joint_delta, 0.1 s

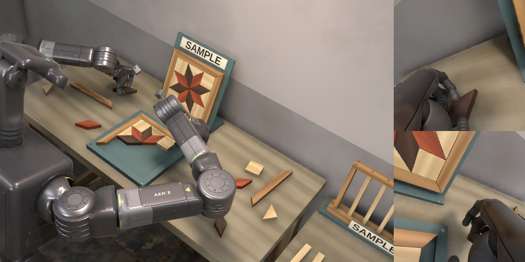R joints 101 40 -85 107 -125 91 -92, 573 -164 48, 1 5 -100, 93 -38 0, 33, tips 15 14 109, 15 80 110, 6 44 74, -10 40 65, -22 40 59. L joints 104 39 -91 96 56 -82 81, 623 191 40, 2 -3 -100, -93 -37 0, 17, tips 17 -24 107, 18 -68 108, 6 -44 65, -10 -41 59, -22 -41 53. Torso joints 166. Base. Camera -311 -770 1074, 62 41 -67, 63 -77 10

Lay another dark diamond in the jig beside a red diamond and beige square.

R502504496457494531536501t500501501i500500500m500500500r500500500l501499501 L509470514533510470515485t501492497i501509497m500499498r500499498l500499499 B500500500
